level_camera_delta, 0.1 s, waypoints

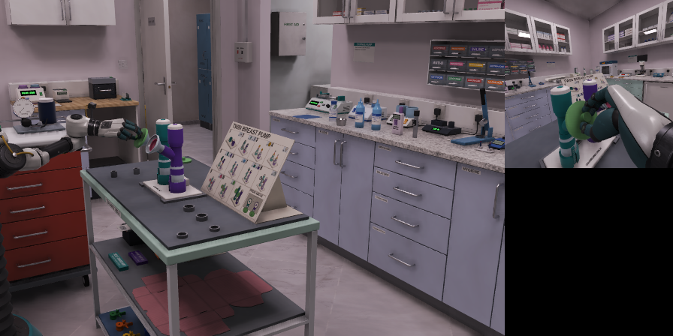R -445 379 1907, 71 56 43, 70 -48 -53, 18, tips 15 29 124, 24 62 126, 6 63 125, -10 40 58, -22 39 53. Base. Camera 613, 0 26 97, 100 0 0

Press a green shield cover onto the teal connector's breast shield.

R500500500499500500523t500489500i500516499m500512500r500500504l501499502 B500500500
